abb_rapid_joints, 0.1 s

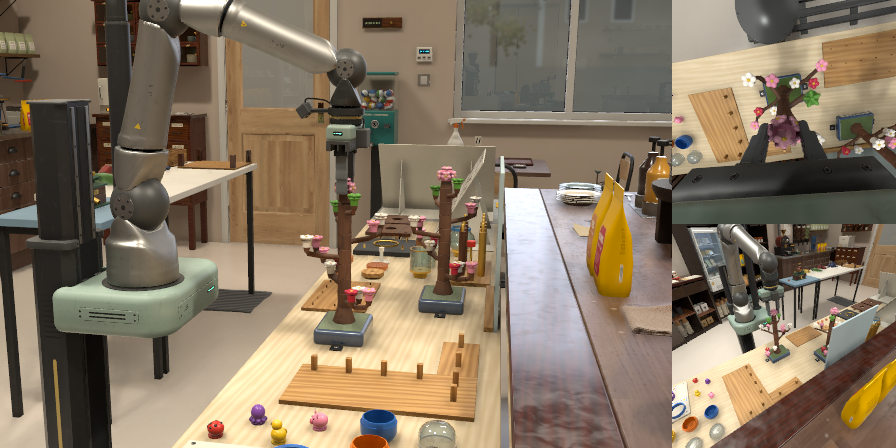R joints 11 6 16 108 -1 67 10, 455 33 306, -1 1 -100, 8 100 1, 38. Torso joints 491. Camera 740 -1422 526, -20 96 -19, 98 20 0
MoveAbsJ [10.7,5.5,16.1,107.9,-1.2,67.2,10.2], vmax, fine, tool0;
g_MoveTo 37.7;
Set_torso [491.3];

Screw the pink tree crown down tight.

MoveAbsJ [9.1,5.3,14.3,108.1,-0.8,66.9,35.5], vmax, fine, tool0;
g_MoveTo 32.9;
